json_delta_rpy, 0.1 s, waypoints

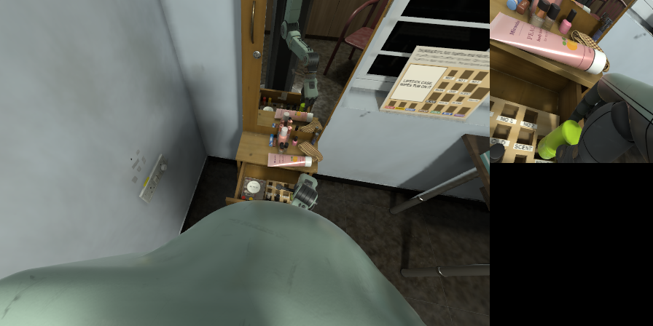R 518 -143 118, 0 1 -100, 96 -29 0, 19, tips 19 31 148, 20 84 150, 8 54 76, -14 52 68. Base. Camera 95 16 1005, 50 13 -86, 25 -97 0

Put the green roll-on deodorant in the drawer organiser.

{"arm": {"position": {"x": 0.1, "y": 0.0, "z": -6.8}, "rotation": {"roll": -0.2, "pitch": 0.2, "yaw": 0.0}, "grip": 0.03, "thumb": {"thumb_x": 2.0, "thumb_y": 12.0, "thumb_z": -2.0}, "index": {"index_x": 1.6, "index_y": -12.0, "index_z": -2.6}, "middle": {"middle_x": 0.0, "middle_y": -0.4, "middle_z": 0.2}, "ring": {"ring_x": 0.0, "ring_y": 0.1, "ring_z": 0.0}}, "base": {"forward": -0.2, "left": 0.0, "turn_left": 0.0}}
